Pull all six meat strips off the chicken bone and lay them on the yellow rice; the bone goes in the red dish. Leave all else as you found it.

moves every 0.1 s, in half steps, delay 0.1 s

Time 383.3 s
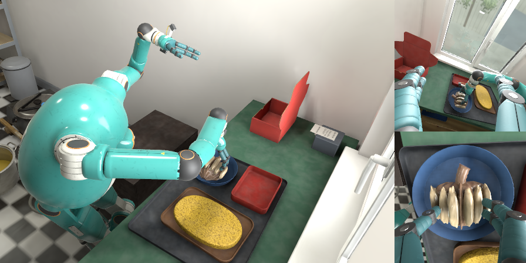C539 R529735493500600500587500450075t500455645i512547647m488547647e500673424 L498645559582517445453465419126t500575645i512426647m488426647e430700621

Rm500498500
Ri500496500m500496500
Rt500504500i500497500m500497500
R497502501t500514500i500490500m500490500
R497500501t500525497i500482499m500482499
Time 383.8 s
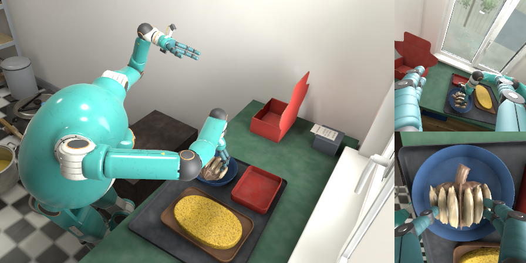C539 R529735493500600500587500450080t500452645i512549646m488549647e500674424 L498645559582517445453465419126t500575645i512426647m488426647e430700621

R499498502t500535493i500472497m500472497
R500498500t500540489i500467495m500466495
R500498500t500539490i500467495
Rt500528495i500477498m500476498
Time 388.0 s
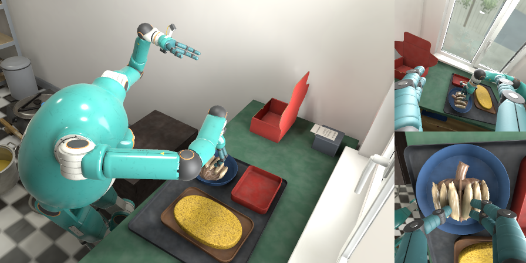C539 R528731492500600500587500450032t500476645i512526646m488524646e500672423 L498645559582517445453465419126t500575645i512426647m488426647e430700621

Rt500513496i500487497m500491498
Rt500512496
R500500500t500511497i500488497m500492498
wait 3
R500500500
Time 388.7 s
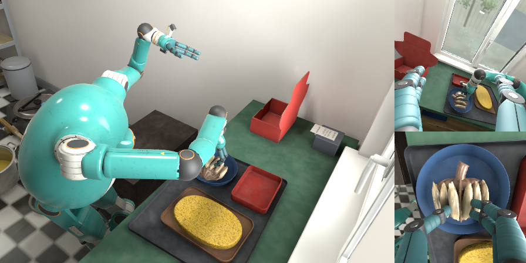C539 R528731492500600500587500450032t500475645i512526646m488524646e500672423 L498645559582517445453465419126t500575645i512426647m488426647e430700621

hold
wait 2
Ri500489497m500493498
Rt500505498i500495499m500497499
Rt500499500i500501500m500501500
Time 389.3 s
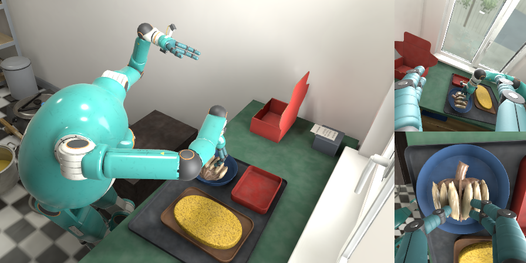C539 R528731492500600500587500450032t500475645i512526646m488524646e500671423 L498645559582517445453465419126t500575645i512426647m488426647e430700621

Rt500498500i500502500m500502500
Rt500497500i500503500m500503500
Rt500498500
Rt500499500i500501500m500501500
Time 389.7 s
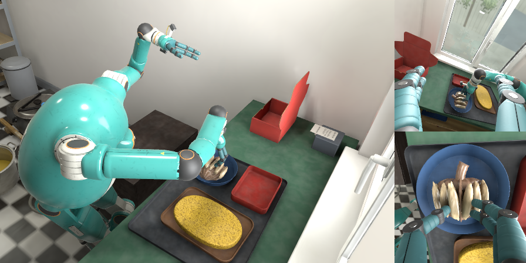C539 R528731492500600500587500450037t500473645i512529646m488526646e500672423 L498645559582517445453465419126t500575645i512426647m488426647e430700621

R500494500501502498500t500498500m500503500
R499484502502506496500m500502500
R501482503501514494500t500495500i500503500m500505500
R500490500500524489500t500498500i500501500m500502500
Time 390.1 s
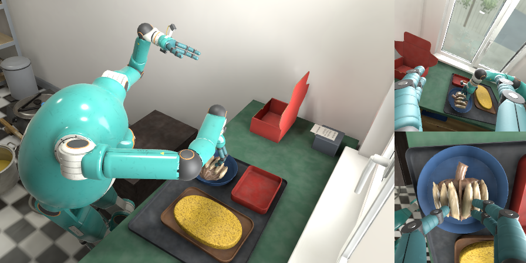C539 R528729492501600501586499448041t500471645i512530646m488528646e500671422 L498645559582517445453465419126t500575645i512426647m488426647e430700621

R501498498502528486500t500494500i500505500m500506500
R501500498503532484500t500498500i500501500m500502500
R502500501503532484500t500493500i500506500m500507500
R502498501503532484500t500498500i500502500m500502500
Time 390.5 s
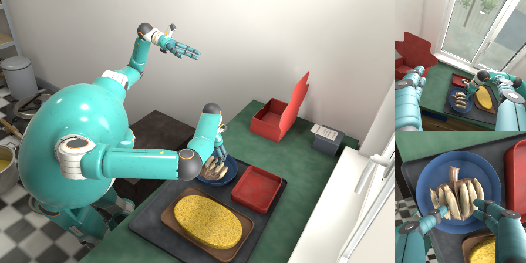C539 R528728492513599500571491430050t500466645i512533646m488533646e500669420 L498645559582517445453465419126t500575645i512426647m488426647e430700621

R500498500503532484500t500493500i500507500m500507500
R500500500503532484500t500499500i500502500m500501500
R502500501503532484500t500493500i500507500m500507500
R502500501503534484500t500499500i500501500m500501500
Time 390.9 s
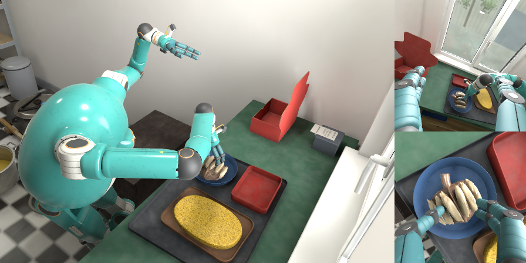C539 R529728492524597498553485416059t500461645i512537646m488538646e500668420 L498645559582517445453465419126t500575645i512426647m488426647e430700621

R500500500503532484500t500493500i500507500m500507500
R500500500503532484500t500500501i500501500m500501500
R501500503503532484500t500493500i500508500m500507500
R501500503503532484500t500500501i500501500m500501500
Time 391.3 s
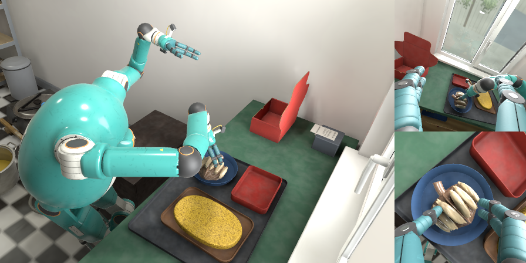C539 R529728492537593492525482405068t500457645i512542646m488542646e500667423 L498645559582517445453465419126t500575645i512426647m488426647e430700621

R502500501503532484500t500492500i500508500m500508500
R502500501503532484500t500498500i500501500m500501500
R502500501502532486500t500492500i500508500m500508500
R502500501502534486500t500497500i500501500m500501500
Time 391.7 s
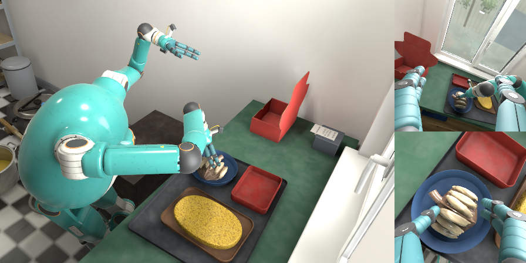C539 R530727492545588484499483401078t500451646i512547646m488547646e500668428 L498645559582517445453465419126t500575645i512426647m488426647e430700621

R502500501503532484500t500493500i500507500m500508500
R501500503501532483500t500498500i500499500m500501500
R502500501500530485500t500494500i500507500m500507500e497496531
R502502501501526487500t500498500i500499500m500499500e496482529
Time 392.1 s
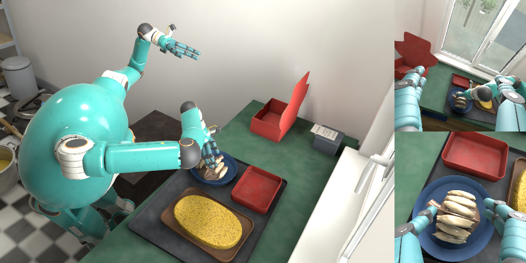C539 R531727492551582474473486405088t500446646i512551647m488552647e499668435 L498645559582517445453465419126t500575645i512426647m488426647e430700621

R500502500502520490500t500496500i500506500m500505500
R500500500501514492500
R500500500502508496500
hold
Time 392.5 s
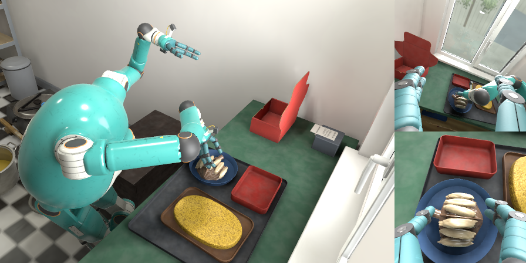C539 R531727492553579468459490409097t500442646i512556647m488556647e499667438 L498645559582517445453465419126t500575645i512426647m488426647e430700621

hold
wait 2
R502502501500504500500
R503504499500508500500t500501500i500499500m500499500e498496510
R503508499500514500500e496490518
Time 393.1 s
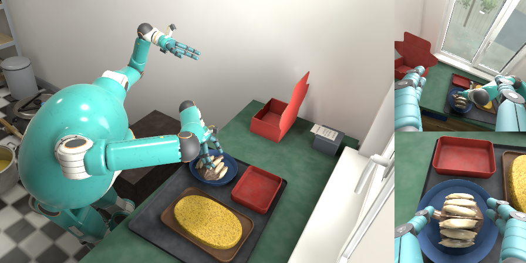C539 R531728492552579467457490410098t500442646i512557647m488557647e499666439 L498645559582517445453465419126t500575645i512426647m488426647e430700621

R503512497499518502500t500502500i500501500e495488522
R503518497499520502500t500505500i500498500m500497500e495500522
R503520497498516499500t500499500i500499500m500499500
R503526499500510500500t500502500i500497500m500497500
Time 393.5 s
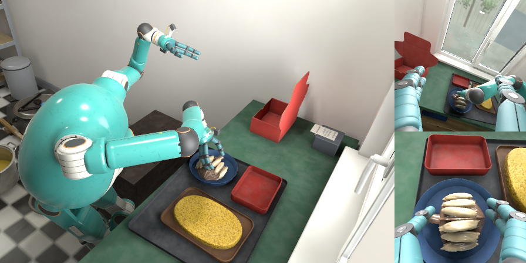C539 R532730491547579461447490416095t500444646i512557647m488556647e498665442 L498645559582517445453465419126t500575645i512426647m488426647e430700621

R502526501t500499500i500499500m500500501
R501516498m500501500
Rm500501500
hold
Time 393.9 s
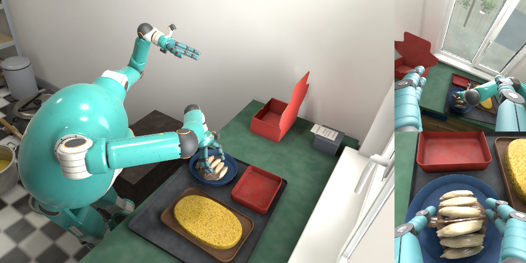C539 R532735491545579459443490419094t500444646i512555647m488555647e498669444 L498645559582517445453465419126t500575645i512426647m488426647e430700621

Rt500504500i500496500m500497500
Rt500512500i500488500m500488500
Ri500488500
Ri500489500m500501500
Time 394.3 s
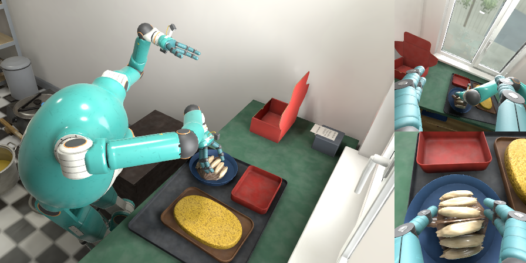C539 R532735491545579459443490418082t500451646i512549647m488551647e498669444 L498645559582517445453465419126t500575645i512426647m488426647e430700621

Rt500493500i500495500m500506500
Rt500494500i500499500m500498500
Rt500497500i500499500m500492500
Rt500502500
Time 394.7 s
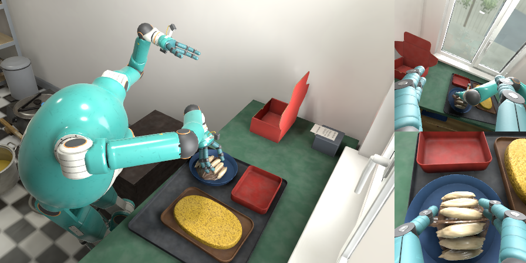C539 R532735491545579459443490418080t500448646i512542647m488550647e498668444 L498645559582517445453465419126t500575645i512426647m488426647e430700621

Rt500505500m500498500
Rt500506500i500499500m500501500
hold
Rt500504500
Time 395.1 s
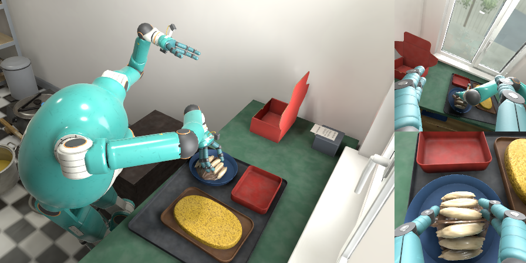C539 R532735491545579459443490418073t500454646i512541647m488547647e498668444 L498645559582517445453465419126t500575645i512426647m488426647e430700621

Rt500500499i500499500m500499500
Rt500502500i500497500m500497500
hold
Rt500503500i500497500m500496500
Rt500503500
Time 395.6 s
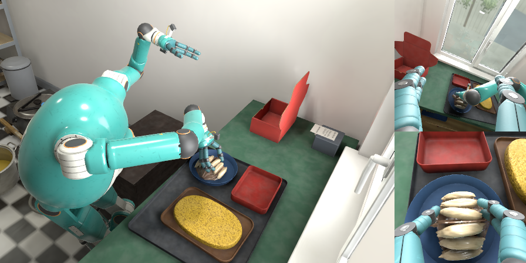C539 R532735491545579459443490418070t500454646i512538647m488546647e498668444 L498645559582517445453465419126t500575645i512426647m488426647e430700621

Ri500498500
Rt500503500
Rm500496500
Rt500504500
Ri500499500
R500496500
R500492500
hold
Ri500499500m500496500
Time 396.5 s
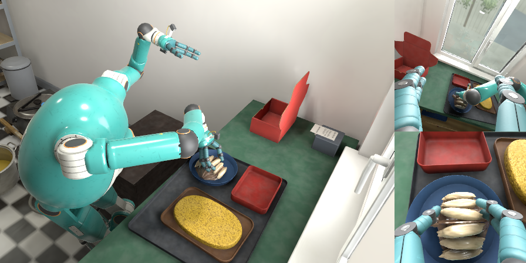C539 R532734491545579459443490418068t500456646i512536647m488545647e498668444 L498645559582517445453465419126t500575645i512426647m488426647e430700621

hold
hold
R500482500t500504500m500495500
R499462497
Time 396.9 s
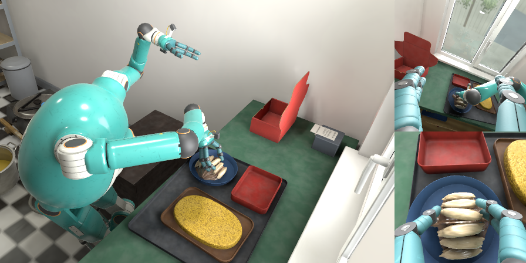C539 R532733491545579459443490418068t500456646i512536647m488545647e498667444 L498645559582517445453465419126t500575645i512426647m488426647e430700621

R500454485e499452487
R504456467500502500500e500446470
R509472436500504500500t500503500m500496500e505466443
R510492415500506500500t500502500i500502500e508486423
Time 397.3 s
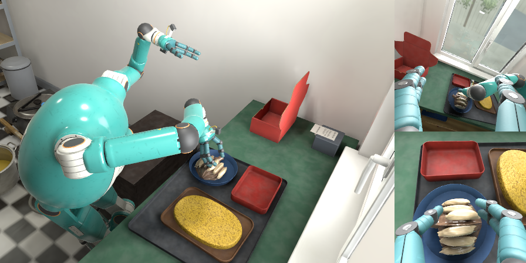C539 R532725487545579459443490419062t500459646i512536647m488541647e498659440 L498645559582517445453465419126t500575645i512426647m488426647e430700621

R505500439e504492447
R503502479
hold
R499502502
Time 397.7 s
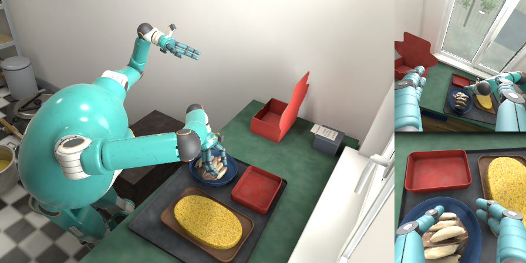C539 R534723475544579458441491420060t500461646i512537647m488538647e499657429 L498645559582517445453465419126t500575645i512426647m488426647e430700621

hold
Rt500499500i500502500m500501500
R501500503501498503500t500490500i500510500m500510500
R499500506504496506500t500483500i500517500m500517500
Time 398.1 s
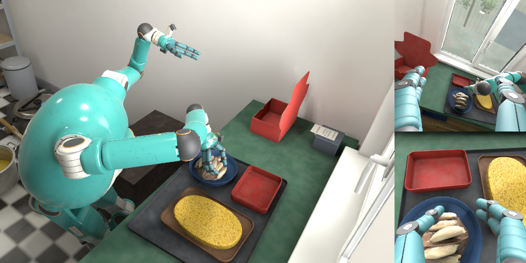C539 R533724475544579457440490420060t500461646i512538647m488538647e499657429 L498645559582517445453465419126t500575645i512426647m488426647e430700621

R500500511509492510500
R498500514511488516500t500496499i500502499m500502499
R499500517513486519500t500496499i500505499m500504499
R499500522516484523500
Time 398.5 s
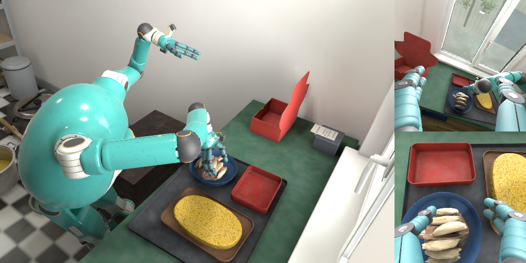C539 R533724478539585466447490416087t500447646i512551647m488551647e499658426 L498645559582517445453465419126t500575645i512426647m488426647e430700621

R498500523516484523500i500505500m500505500
R498502523516484523500t500501500i500500501m500501500
R500502520516484523500t500499500i500501500m500502500
R499502517513486519500i500501500
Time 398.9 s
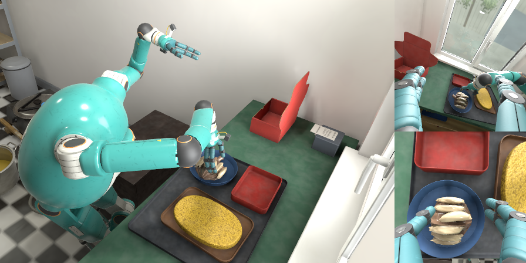C539 R532725483528594479458492410094t500444645i512555646m488555646e499659424 L498645559582517445453465419126t500575645i512426647m488426647e430700621

R499502513510490513500
R500500509507494510500
R500500504
hold
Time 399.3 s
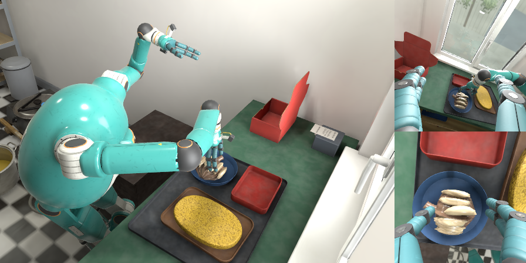C539 R532725486518598488466495406095t500443645i512556647m488556646e500662422 L498645559582517445453465419126t500575645i512426647m488426647e430700621

hold
R500500500
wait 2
R493508501497502501500t500501500i500498500m500498500
R487518501497504503500i500499500m500499500
